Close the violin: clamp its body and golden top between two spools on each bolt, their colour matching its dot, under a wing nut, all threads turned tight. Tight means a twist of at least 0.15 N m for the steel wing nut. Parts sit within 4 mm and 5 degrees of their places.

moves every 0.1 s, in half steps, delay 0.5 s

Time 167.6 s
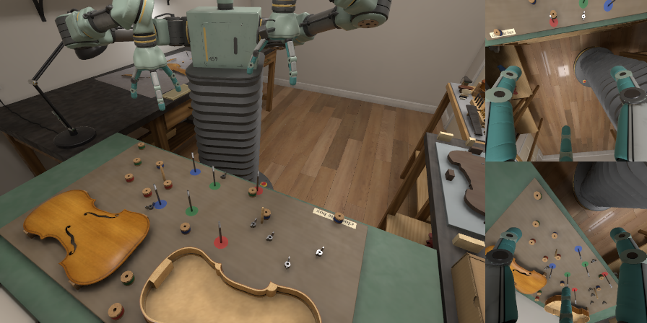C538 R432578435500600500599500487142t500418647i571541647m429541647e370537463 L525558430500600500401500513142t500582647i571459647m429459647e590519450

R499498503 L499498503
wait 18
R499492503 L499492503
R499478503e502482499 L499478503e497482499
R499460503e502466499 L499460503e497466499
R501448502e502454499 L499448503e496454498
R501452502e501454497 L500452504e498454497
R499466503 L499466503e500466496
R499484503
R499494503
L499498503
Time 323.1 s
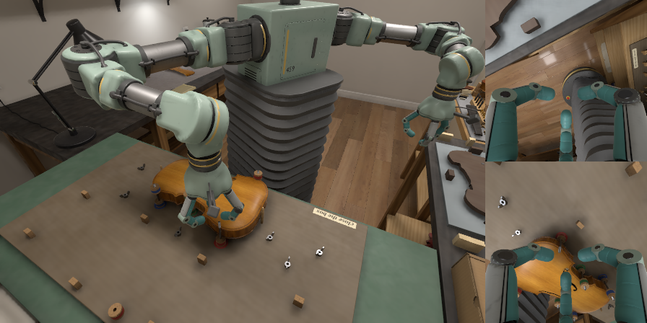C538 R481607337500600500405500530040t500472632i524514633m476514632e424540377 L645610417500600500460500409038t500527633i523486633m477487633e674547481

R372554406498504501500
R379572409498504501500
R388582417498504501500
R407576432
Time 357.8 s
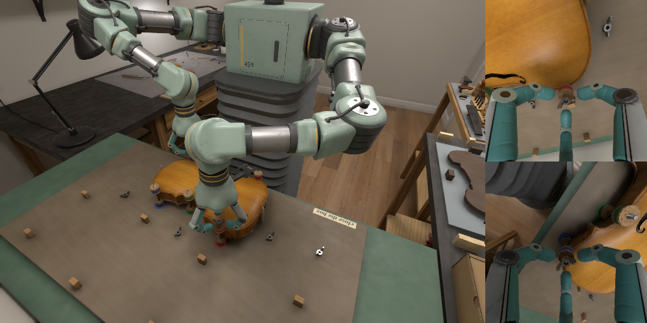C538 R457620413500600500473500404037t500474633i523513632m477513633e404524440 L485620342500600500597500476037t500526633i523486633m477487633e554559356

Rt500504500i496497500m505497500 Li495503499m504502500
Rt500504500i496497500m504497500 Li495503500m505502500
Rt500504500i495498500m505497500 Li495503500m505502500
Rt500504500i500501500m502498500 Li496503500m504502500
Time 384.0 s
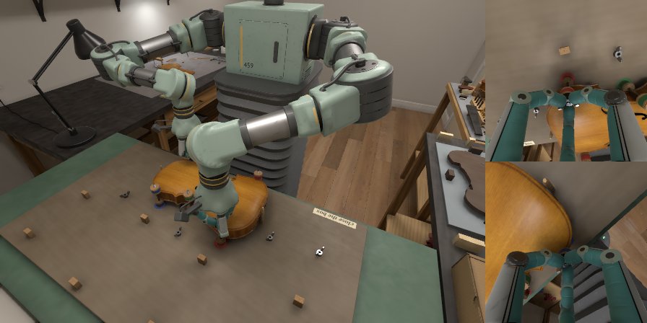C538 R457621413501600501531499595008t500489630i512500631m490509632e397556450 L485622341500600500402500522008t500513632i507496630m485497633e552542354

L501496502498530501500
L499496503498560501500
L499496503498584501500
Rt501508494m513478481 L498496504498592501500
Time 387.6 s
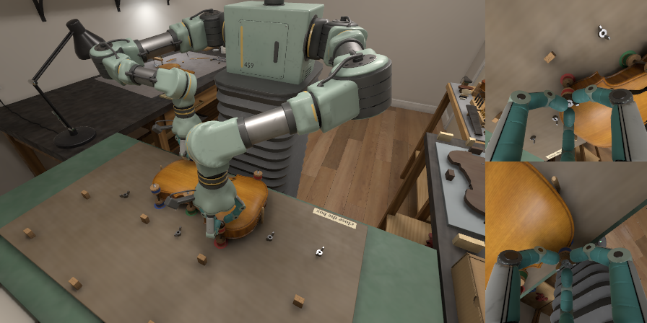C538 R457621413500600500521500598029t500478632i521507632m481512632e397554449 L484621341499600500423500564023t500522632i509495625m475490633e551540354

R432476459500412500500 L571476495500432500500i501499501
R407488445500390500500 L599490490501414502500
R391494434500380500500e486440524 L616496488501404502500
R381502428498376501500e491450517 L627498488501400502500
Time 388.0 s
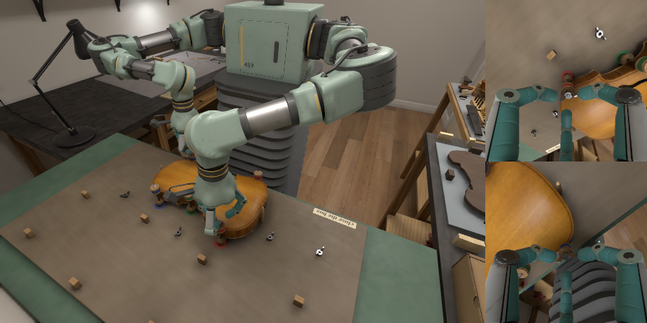C538 R456615413500600500517500599035t500475632i524513632m478513632e397551449 L485615341499600500421500561035t500527633i520488632m477487633e552537354

R377510426498376501500e496464509 L635498488500398500500
R376526427498374501500 L637502489502398499500
R379546429498372501500 L639512488502396499500
R383560432498374501500 L638522486503396501500
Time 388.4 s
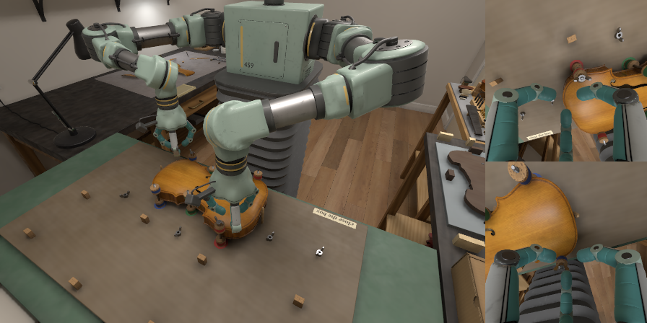C538 R445612407500600501471499596035t500475632i523513632m478513632e394543452 L496612340499600500405499530035t500526633i522487633m478487633e561534353

R398566442498384501500 L638544486503392501500
R417564454498398501500 L634566486500390500500
R444550468498424501500 L615574490500400500500
R464534482498448501500 L591568493500418500500
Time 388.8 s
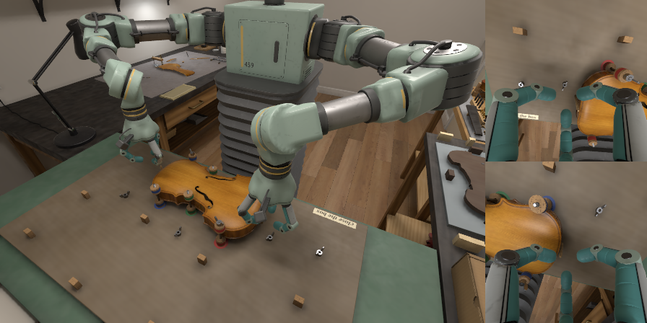C538 R426614395500600501418500558035t500475632i523513632m478513632e393536454 L517612337499600499403499476035t500526633i522487633m478487633e582535353

L561550497500442500500
R490506499500486500500 L537532499500464500500
L517516502500480500500
R498500501 L507506500
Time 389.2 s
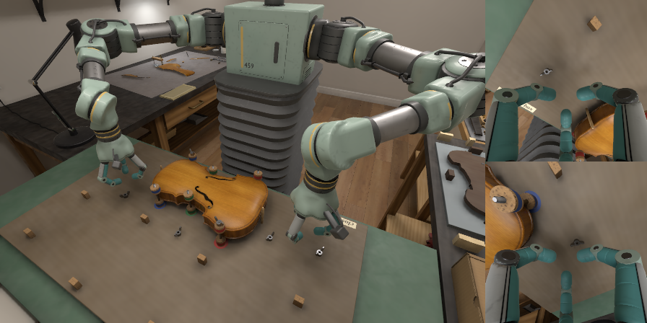C538 R410624386500600501400500500035t500475632i523513632m478513632e395540451 L538620335499600500432499426035t500526633i522487633m478487633e601541357

hold
hold
hold
R502504503498498501500 L499504503501500497500
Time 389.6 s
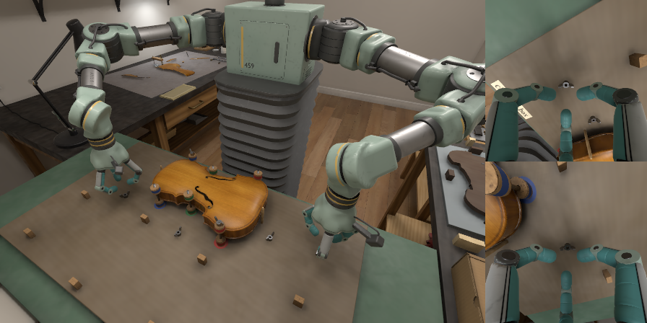C538 R407628384500600500401500483035t500475632i523513632m478513632e396542449 L548628334499600500459499409035t500526633i522487633m478487633e610547361

R502512503498496501500 L498512504500502496500
R499528503500492500500 L496526505
R498542504500492500500 L495540503
R498554504500492500500 L497550502500502500500
R499556503 L498552501
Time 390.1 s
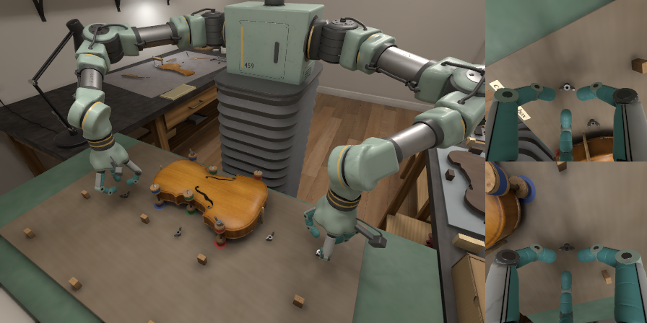C538 R407628383500600500402500483035t500475632i523513632m478513632e396542448 L548629333499600500462499408035t500526633i522487633m478487633e610547362

R499546503 L499544503
R501534502t500504500i497498500m503498500 L500532504t500495500i496502500m504502500
Ri496498500m504497500 Li496503500m505503500
Lt500495500i496503500
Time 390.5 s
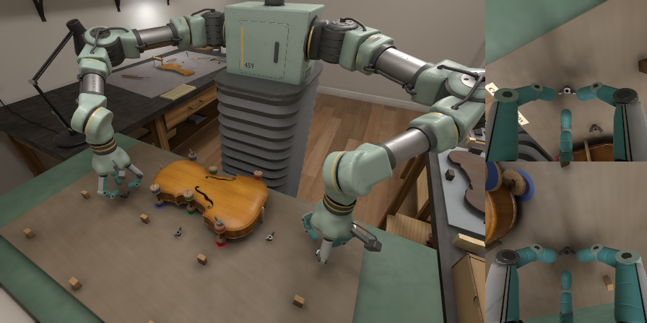C538 R407633384500600500402500479035t500475632i523513632m478513632e397544448 L548633334501600500461500408035t500526633i522487633m478487633e608549361

R499500503t500503500i496498500m504497500 L499500503t500496500i495503500m505503500
Ri496498500m504497500 Lt500497500i495503500m505503500
Rt500503500i496498500m504498500 Lt500497500i495502500
Rt500503500i496498500m504498500 Lt500496500i495503500m505503500
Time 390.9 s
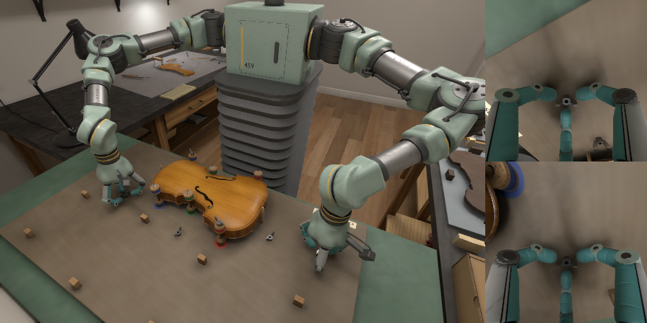C538 R407640384500600500403500478032t500477632i522512632m479513632e398550447 L548640334500600500460500408032t500524633i520488633m479488633e607553361

Rt500503500i496498500m504498500 Lt500496500i495503500m505503500
Rt500503500i496498500m504498500 Lt500496500i495503500
Rt500504500i496498500m504498500 Lt500495500i499500500m500500499
Ri496497500m500500501 Lt500495499i500499499
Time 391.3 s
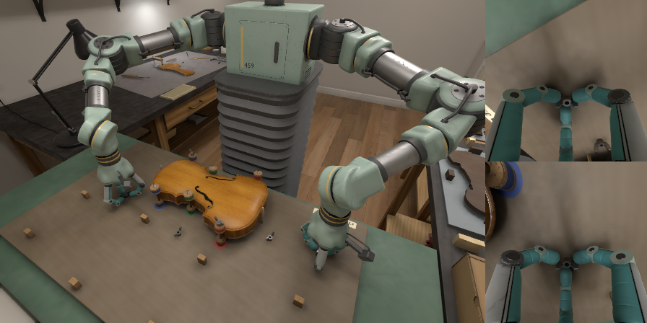C538 R407641384500600500403500478023t500480632i517510632m484509632e398550447 L548641334500600500460500408020t500519633i515492633m485491633e607554361

Rt500500499i499499499m502499499 Lt500495499m500500499
Rt500501498i496498496m505497496 Lt500499499i496502498m504503498
Ri497499497 Lt500498498i493504496m507505496
R501496502t500503499i496498498m506497497 L501496502
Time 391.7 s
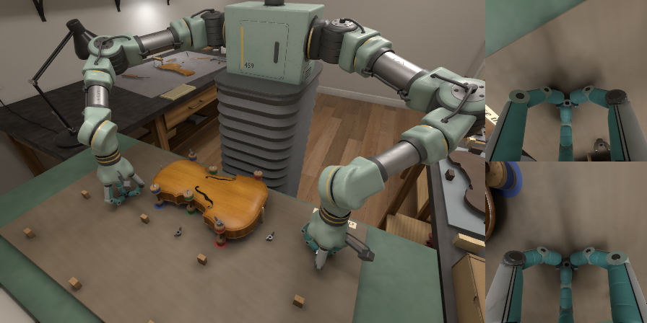C538 R407641384500600500403500478015t500484632i513508632m487507633e398550447 L547641334500600500460500408011t500515633i511494633m488493633e607554361

R501482502 L501484502i495503498
R503464501 L499464503i496502498m506503497
R510430501500494500500i495499498 L494430510500494500500i497501498m505503497
R524402497500484500500 L487400522500484500500t500498498i497500498m504502498
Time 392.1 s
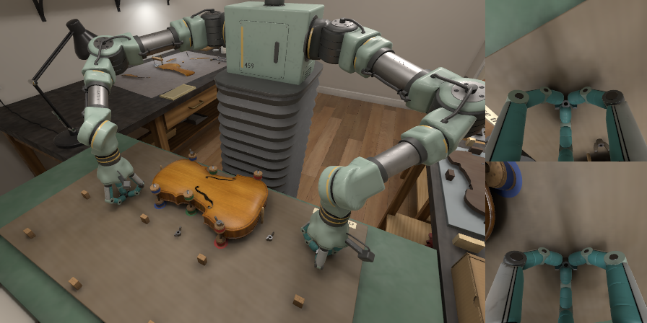C538 R407641384500600500403500478012t500485631i512506631m488507632e398550447 L547641334500600500460500408010t500512633i510494632m487492633e607554361

R550380491500466500500 L474378543500466500500m504503498
R580374483500448500500 L458374567500446500500
R613392475500430500500 L441392593500428500500t500498499
R637418468500416500500 L428420614500414500500m505504497e457482481
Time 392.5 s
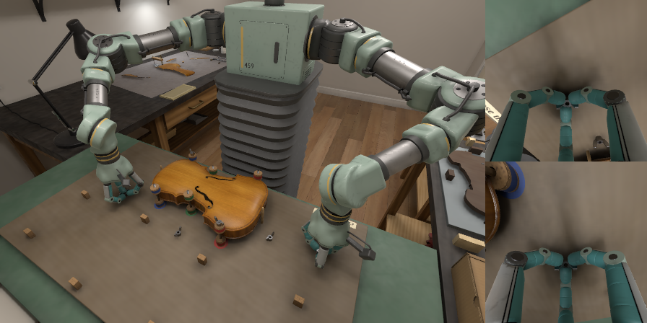C538 R407638383500600500403500478011t500486631i512505632m488506632e398549447 L547638334500600500460500408009t500513633i509495632m488493633e607553361

R653452463502406499500 L418452629502404499500i496501498m506504496e441500475
R660474461502402499500 L414476637500398500500t500497498
R659492462500402500500 L409492642500396500500
R651496464500408500500 L410498643500396500500
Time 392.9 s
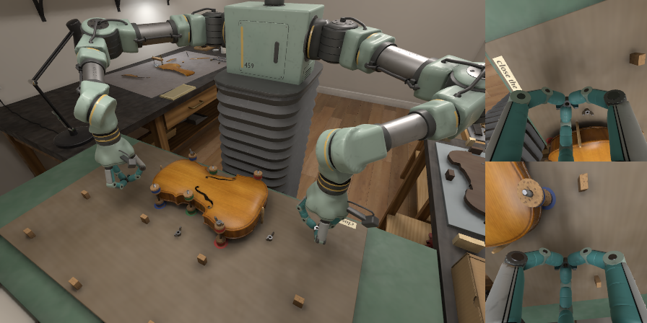C538 R415621381500600500408499460010t500486632i511505632m488506633e397539446 L543621340500600500479500402009t500513632i509495632m488493633e609546361

R627496471500420500500 L414496637501398502500
R601496478500436500500 L420498628501402502500
R566498486499456498500 L433498607501416502500
R540498493499474498500 L448498584500432500500
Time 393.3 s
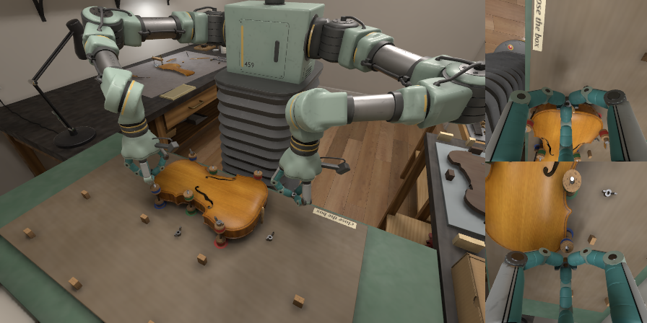C538 R438613375500600500439500421010t500486632i511505632m488506633e406531436 L531613360501600499529499404009t500513632i509495632m488493633e602544358

R520498498 L465498558500452500500
R510498501499494498500 L477498537500470500500
Ri495500497
L496498509
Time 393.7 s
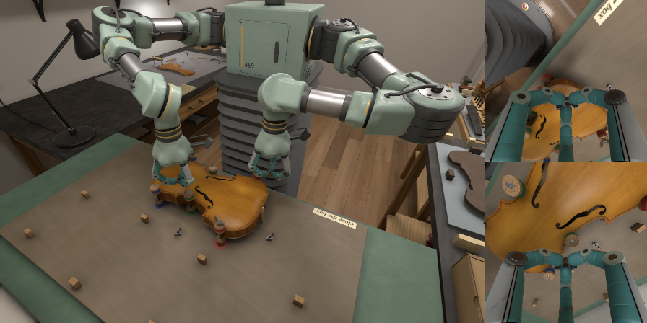C538 R458613370499600500478500403010t500486632i511505632m488506633e418530424 L517613380500600499574499433009t500513632i509495632m488493633e584552354

hold
hold
hold
hold
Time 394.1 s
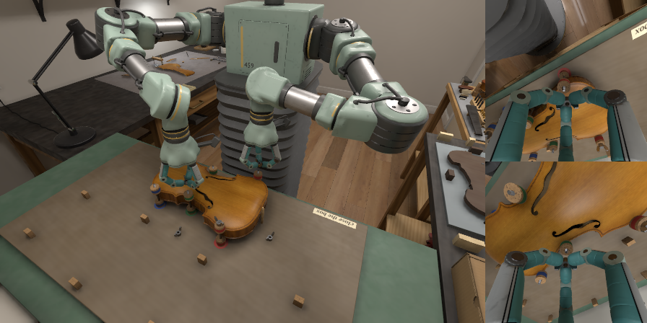C538 R462613369500600500486500401010t500486632i511505632m488506633e421530422 L511613389501600499589499454009t500513632i509495632m488493633e571558354

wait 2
R498504501t500502499i495500497m507496495 L500504504t500496498i495502497m508505494
R498512501t500505497i491498495m511494492 L500512504501498502500t500493496i491504495m511507491
R498522501t500507495i489496492m514493489 L500520504t500491495i489505493m514509489
R498524501m514493490 L500524504500500500500
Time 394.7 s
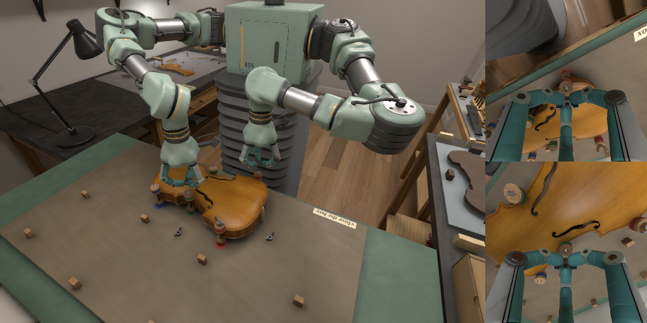C538 R462613369500600500486500401010t500486632i511505631m488506633e421530422 L511613390501600500589499455009t500513632i509495632m488493633e570558354

R499524503501508502500t500506496i489496493 L500522504500508500500i489505492
R499520503501518502500 L499518503500520500500
R499516503500542500500t500506497 L499514503500542500500
R499510503498564501500 L501512502500564500500
R499508503498590501500 L501508502500590500500
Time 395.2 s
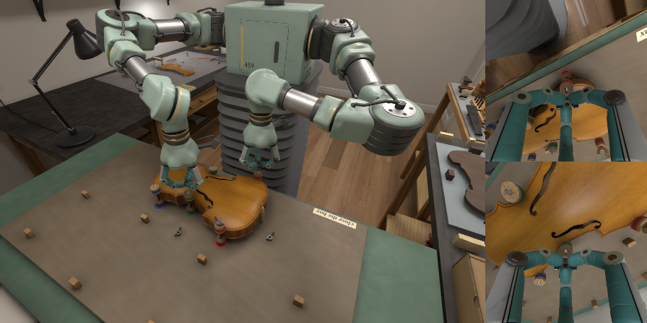C538 R461615369500600500486500401009t500487631i510505631m488506632e421531422 L511615390500600500590500456008t500512632i509495632m488493632e571560354

R499508503500608500500 L501508502500608500500
R501508502500622500500 L503506501500620500500
R498506501500620500500 L503506501500620500500e491454493
R499504503500590500500 L501504502500590500500
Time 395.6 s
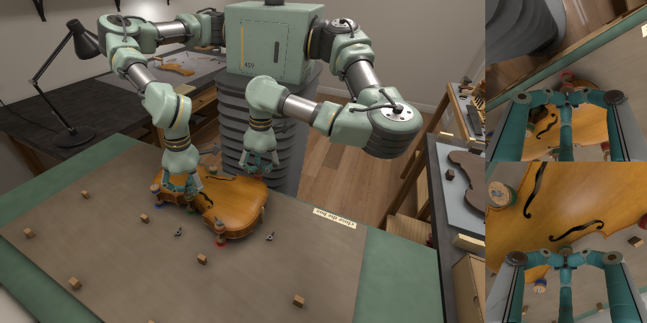C538 R461619369500600500478500402008t500487631i510505631m489506632e422534421 L511618390500600500585500448008t500512632i509495632m488493632e571561354

hold
hold
hold
hold
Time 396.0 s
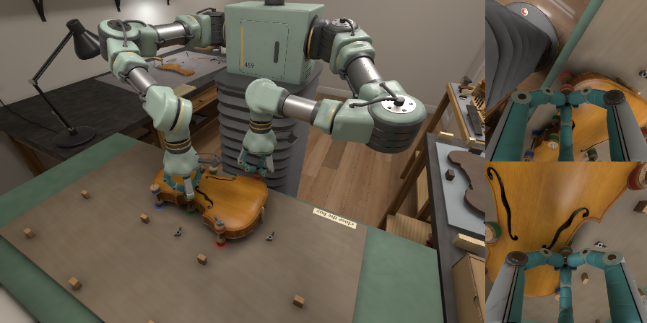C538 R461620368500600500432500427008t500487631i510505631m488506632e421537421 L511620390500600500548500412008t500512632i509495632m488493632e571557354

hold
R499498503499546498500t500507495i486496490m515491488 L498498501500546500500t500490493i487506491m516509487
R499498503497592499500t500511492i482494486m519489483 L498498501500590500500t500487490i483509486m520511482
R499498503498630501500e495530503 L498498501500628500500m521512481e492472498
